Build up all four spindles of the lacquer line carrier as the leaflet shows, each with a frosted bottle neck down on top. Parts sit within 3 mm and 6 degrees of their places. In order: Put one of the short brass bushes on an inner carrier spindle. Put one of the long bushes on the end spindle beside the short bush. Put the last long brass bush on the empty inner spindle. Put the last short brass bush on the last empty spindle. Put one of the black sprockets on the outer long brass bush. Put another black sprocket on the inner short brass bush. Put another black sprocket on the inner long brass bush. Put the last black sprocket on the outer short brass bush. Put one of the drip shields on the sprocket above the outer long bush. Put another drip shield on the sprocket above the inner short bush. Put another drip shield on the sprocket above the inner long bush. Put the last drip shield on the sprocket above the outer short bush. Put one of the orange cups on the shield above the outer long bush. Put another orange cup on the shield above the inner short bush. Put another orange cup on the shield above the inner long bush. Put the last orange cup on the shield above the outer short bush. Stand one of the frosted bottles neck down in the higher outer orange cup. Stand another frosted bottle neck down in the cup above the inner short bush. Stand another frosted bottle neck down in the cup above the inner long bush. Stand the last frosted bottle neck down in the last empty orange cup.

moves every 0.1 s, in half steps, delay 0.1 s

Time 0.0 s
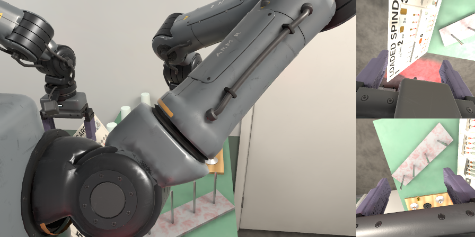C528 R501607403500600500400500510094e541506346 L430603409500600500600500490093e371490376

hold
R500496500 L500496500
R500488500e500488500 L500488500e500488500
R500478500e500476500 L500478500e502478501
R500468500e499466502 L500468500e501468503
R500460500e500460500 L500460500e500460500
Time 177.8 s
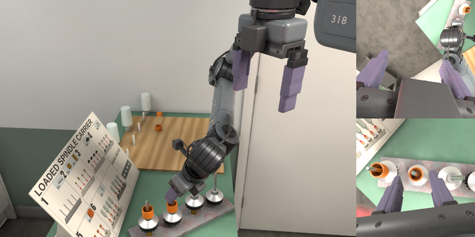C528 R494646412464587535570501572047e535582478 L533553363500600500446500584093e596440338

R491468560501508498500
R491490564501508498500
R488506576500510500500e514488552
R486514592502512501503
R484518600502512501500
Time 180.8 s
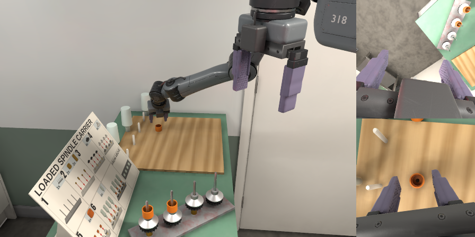C528 R473668556491587549598500519056e553582498 L534553363500600500446500584093e595440338

hold
hold
R501514503
R500528504
R498534504
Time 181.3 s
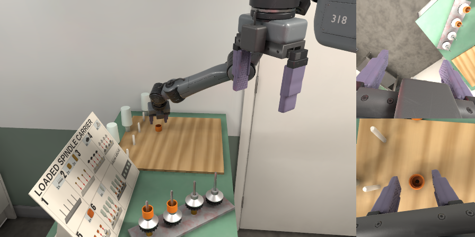C528 R473672557491587549598500519056e551582498 L534553363500600500446500584093e595440338

R498534499
R501530498
R500522500
R499512502
hold
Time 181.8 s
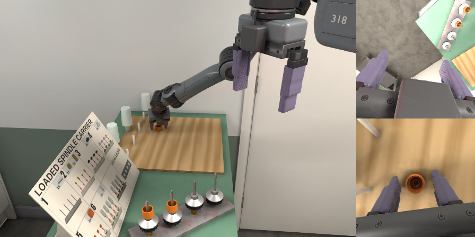C528 R472678557491587549598500519056e545580496 L533553363500600500446500584093e595440338

hold
R500500500500500500464
hold
hold
hold
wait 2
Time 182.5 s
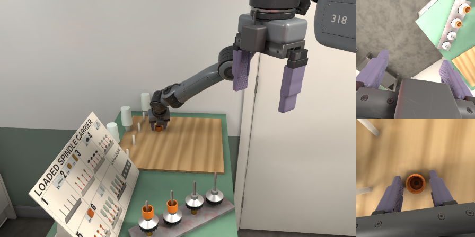C528 R472678557491587549598500519032e544580496 L534553363500600500446500584093e595440338

hold
hold
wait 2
R501476498
R502452495
R509440475e565522496
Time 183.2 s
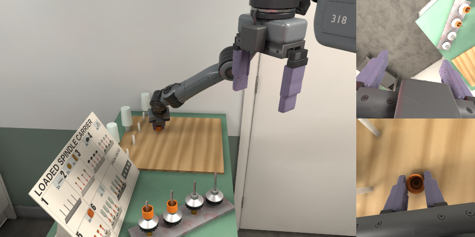C528 R473673557491587549598500519030e550582497 L534553363500600500446500584093e595440338

R512438453
R518456436500494500500
R520474430500486500500
R521484418500484500500
R524484406500486500500
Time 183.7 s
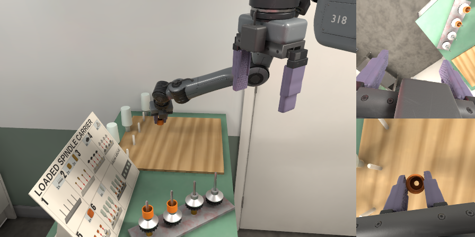C528 R477662542487587548597500525030e569586496 L534553363500600500446500584093e595440338

R527482400501486498500
R526482402501486498500e544498504
R524482401500488500500
R525482399500488500500
R525482404500486500500
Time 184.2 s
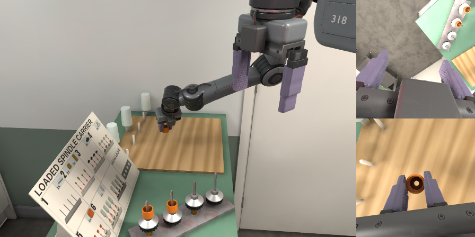C528 R485656512480586547592500539030e580585499 L534553363500600500446500584093e595440338

R523482403498486499500
R525482399498488499500
R524480401500488500500
R524480401501486498500
R524482401501486498500
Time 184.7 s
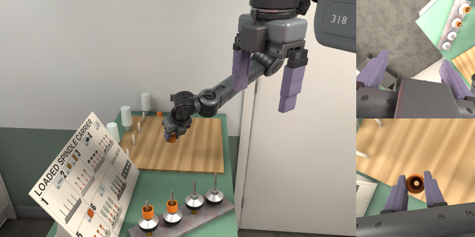C528 R492651485474586543586500550030e573578511 L534553363500600500446500584093e595440338

R524482401500488500500
R524480401498488499500
R524480401499486497500
R524482401501486498500e417490476
R523480403500488500500e420496464
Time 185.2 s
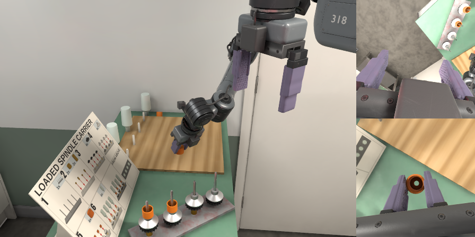C528 R499646460470587540580500560030e550573512 L534553363500600500446500584093e595440338

R523478403500488500500
R525480404500488500500
R521482404500488500500
R520486410498488499500
R518492425498490499500
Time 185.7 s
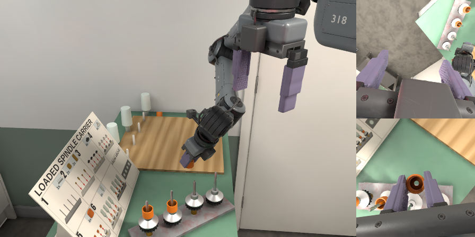C528 R505641434465586537573500569030e536575498 L533553363500600500446500584093e595440338

R515508447500492500500
R506520466
R503516484500498500500
hold
hold
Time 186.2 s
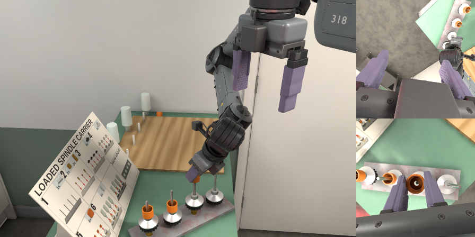C528 R508643423464586535569500572030e535578491 L534553363500600500446500584093e595440338

R500500500
hold
R499504502
R499510502
R499512502
R499512502
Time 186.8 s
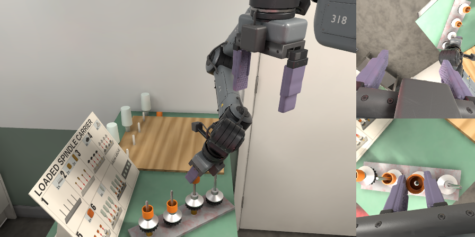C528 R508645424464586535569500572030e536578491 L534553363500600500446500584093e595440338

R499510502
R500510500
R500512500
R500508500
hold
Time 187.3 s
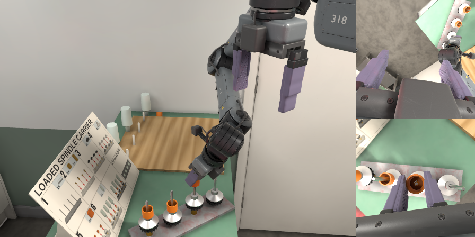C528 R508648424464586535569500572030e537579491 L534553363500600500446500584093e595440338

R500500500
hold
hold
R500510500
R500524500
R500534500
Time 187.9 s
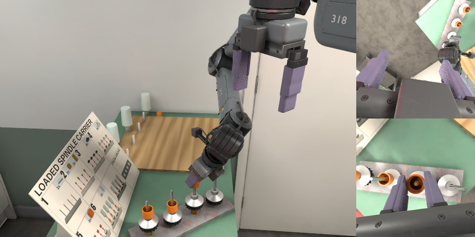C528 R508651424464586535569500572030e538580490 L534553363500600500446500584093e595440338

R500536500
R500532500
R500526500500500500517
R500516500
hold
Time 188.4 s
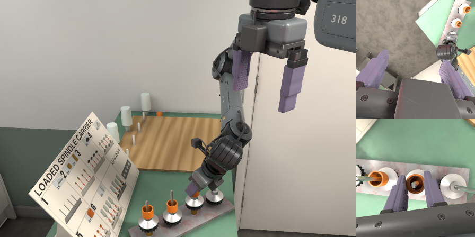C528 R508658424464586535569500572031e540582488 L534553363500600500446500584093e595440338

R500500500
hold
hold
R508480492
R516458483
R517444481
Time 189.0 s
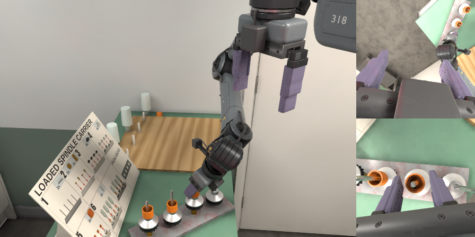C528 R509655423464586535569500572047e538581488 L534553363500600500446500584093e595440338

R516440489500498500500e471484502
R509448509500492500500e475478522
R503462532500484500503e483472543
R504478556501480498500e492462567
R504488570501476498504e498454578
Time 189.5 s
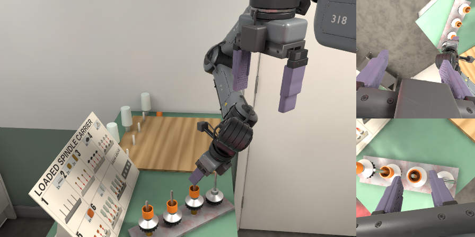C528 R512642425461587531563500578047e533574497 L533553363500600500446500584093e595440338

R503492567500470500500e498450578
R503496558500466500500
R502496560500464500500
R503494567500464500503
R505494572500464500500
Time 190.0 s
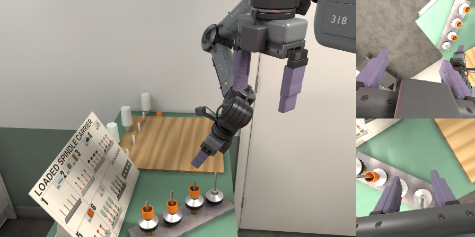C528 R513640443454587518536500593055e532557518 L534553363500600500446500584093e596440338

R506496570500464500500
R507496573500464500500e471400540
R506494570500466500500
R505494559500472500500
R507500544500478500500
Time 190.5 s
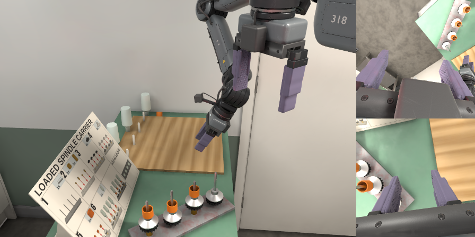C528 R515638464450587501502500600054e528533529 L533553363500600500446500584093e595440338

R500500524500488500500
hold
hold
hold
B499499500
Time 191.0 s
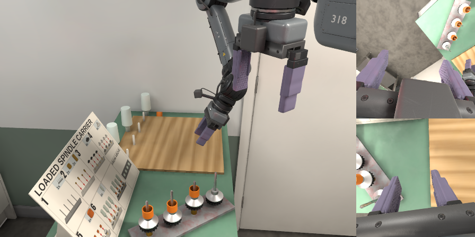C528 R515638467450587498496500600054e528530530 L534553363500600500446500584093e595440338

B495495504
R502500501 B487487511
B478477519
B470468526
B463462531
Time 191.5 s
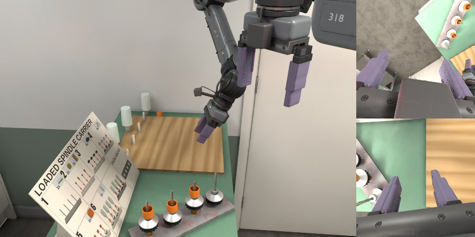C528 R515638474450587496491500600054e525530538 L539553371500600500442500581093e602440349

B459457535
B458455536
B459456536
B462459533
B466464529
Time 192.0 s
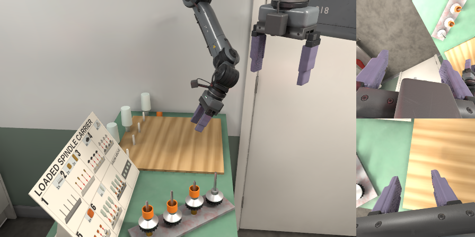C528 R513638492451587489478500598054e514530557 L550553394500600500431500573093e616440380

B473471524
B481480517
B490490509
hold
hold
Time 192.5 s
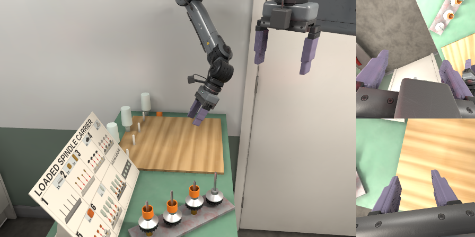C528 R511638499452587486472500596054e509530564 L554553403500600500427500569093e620440393

hold
hold
hold
R491506520499508502500
R483512543498518504500
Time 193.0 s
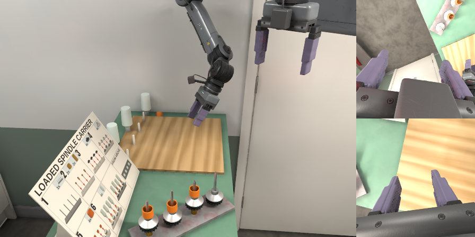C528 R510639501451586487475500597054e509530564 L554553403500600500427500569093e620440393

R475518561496526505500
R470522572495530507500
R469524580496532509500
R469526580496534509500
R469526580495534507500
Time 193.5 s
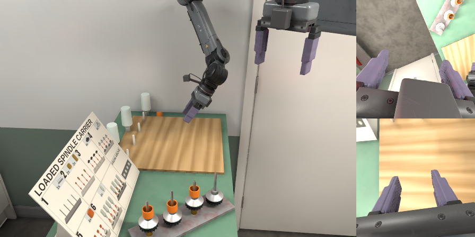C528 R502645521444583499503503600054e510529566 L554553403500600500427500569093e620440393

R469524580495534507500
R469524580497534507500
R469526580497534507500
R469524580495534507500
R471524581495534507500
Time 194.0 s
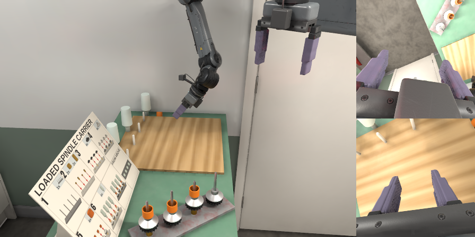C528 R493652543440579514534510593054e511528566 L554553403500600500427500569093e620440393

R471524581497534507500
R471526579497534507500
R471524579495534507500
R471524581495534507500
R471524581495534507500
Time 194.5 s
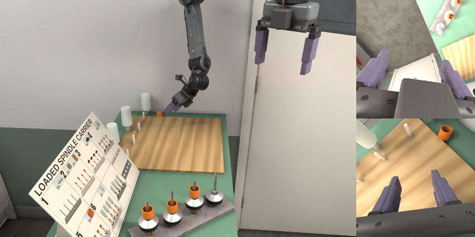C528 R484660567442576531564518575054e512529567 L554553403500600500427500569093e620440393

R472526577495534507500
R474526578497534507500
R474524578497534507500
R480520565495532507500
R484518552496526505500
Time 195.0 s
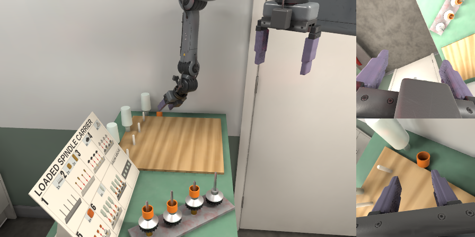C528 R477666587449574544582526551054e514535566 L554553403500600500427500569093e620440393

R489526535499516502500
R491530520
R497522507500500500500
hold
hold
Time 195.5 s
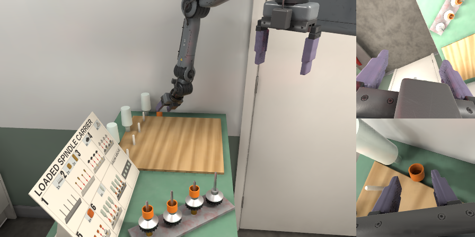C528 R476671591451573547584526548054e516541565 L554553403500600500427500569093e620440393

hold
R496506505498510495500
R490510509498520490500
R484518512498520490500
R483526519497518492500
R487528520
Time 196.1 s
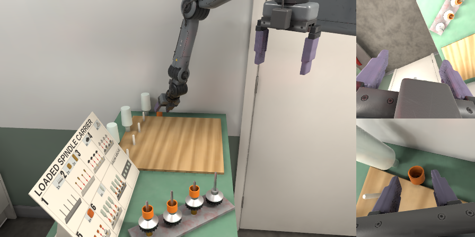C528 R473675594461577551591522537054e516546563 L554553403500600500427500569093e620440393

R488524517501504498500
R496514509
hold
R497500501
R499500502500500500466
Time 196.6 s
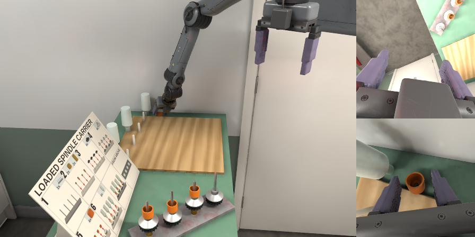C528 R471679597464577552592520533054e518550561 L554553403500600500427500569093e620440393

R500500500
hold
hold
hold
hold
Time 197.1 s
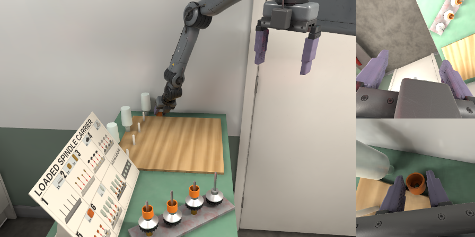C528 R471679597464577552592520533032e518550561 L554553403500600500427500569093e620440393

hold
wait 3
R501476498
R502452495
R506438476
R514440454500498500500
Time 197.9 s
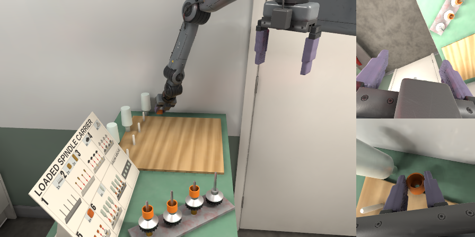C528 R472672596464577552592520533031e514540564 L554553403500600500427500569093e620440393

R511462457501486503500
R504484471502472505500
R508494462501466507500
R512492444500464509500
R517488433502464510500
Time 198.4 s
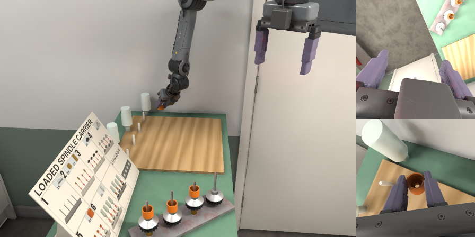C528 R475664582449575542580524555031e513533566 L554553403500600500427500569093e620440393

R519486427502464510500
R518486425502464510500
R518488425502464510500
R520488426500464509500
R521488422500464509500e504528491
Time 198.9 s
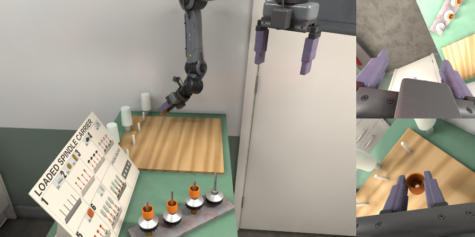C528 R480660564433570526558528576031e514536567 L554553403500600500427500569093e620440393

R519486423502464510500
R520486421502464510500
R521486424502464510500
R521488422502462510500
R520488419502462510500
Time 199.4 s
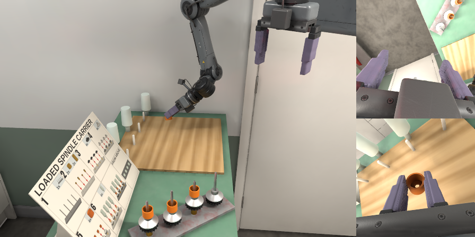C528 R485656543423564503528529592031e516544564 L554553403500600500427500569093e620440393

R522486420500464509500
R524486421500464509500
R523488423502464510500
R523488423502464510500
R526486422500464509500e510514498
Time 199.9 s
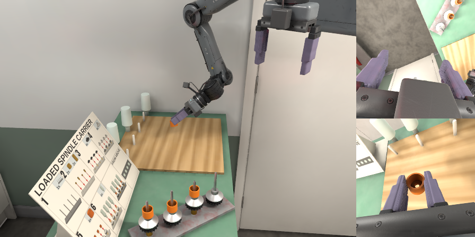C528 R492653521421557477493528596031e518550561 L554553403500600500427500569093e620440393

R525486424501464507500e513508506
R525488424501464507500e509506504
R525486424500464509500
R528486423501464507500
R529488425503464508500
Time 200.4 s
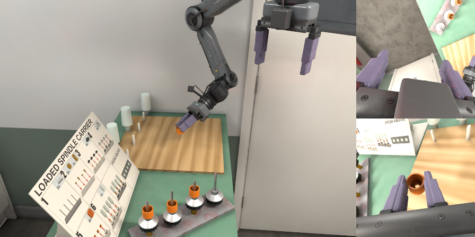C528 R499649500429552452459525588031e519552561 L554553403500600500427500569093e620440393

R527486424502464510500
R529486425501464507500
R527486424501464507500
R526488426501464507500
R531488426501464507500
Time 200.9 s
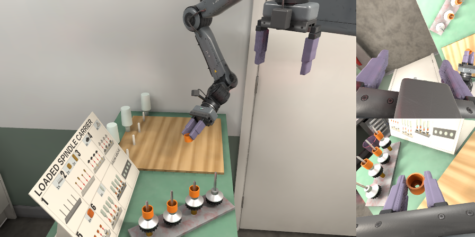C528 R508645477447548430428518567031e516552558 L554553403500600500427500569093e620440393

R531488426503464508500
R530488428503464508500
R528486427501464507500e477494477
R530488428503464508500
R530488428503464508500
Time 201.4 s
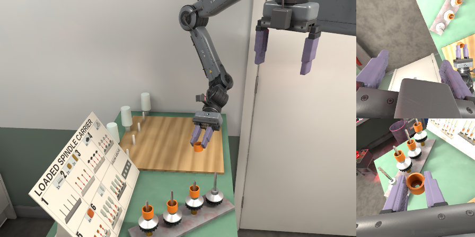C528 R515642459467546418410511542031e511551553 L554553403500600500427500569093e620440393

R532488429501464507500
R528486432501464507500
R527488435503466508500
R526494441503470508500
R523498447502472505500
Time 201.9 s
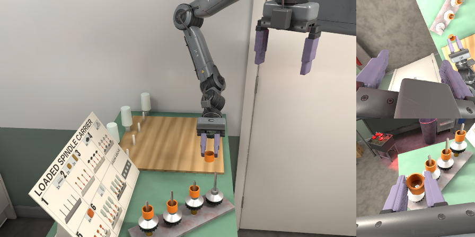C528 R523639440492546412401503511031e507551546 L554553403500600500427500569093e620440393

R518510460501480503500
R510520474501488503500
R507516488
hold
hold
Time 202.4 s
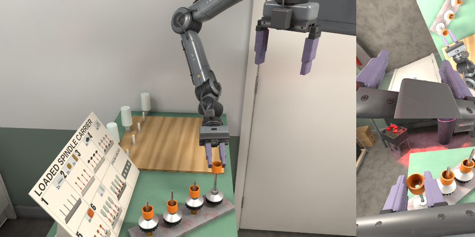C528 R527641432502547412400500497031e506554542 L554553403500600500427500569093e620440393

hold
R500502500
R497506501
R497508501
R498510499
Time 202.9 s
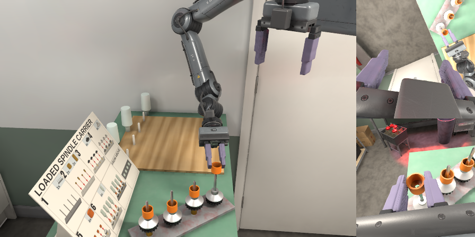C528 R526642432502547412400500498031e506554541 L554553403500600500427500569093e620440393

R498510499
R498510499
R498512499
R500512500
R500508500
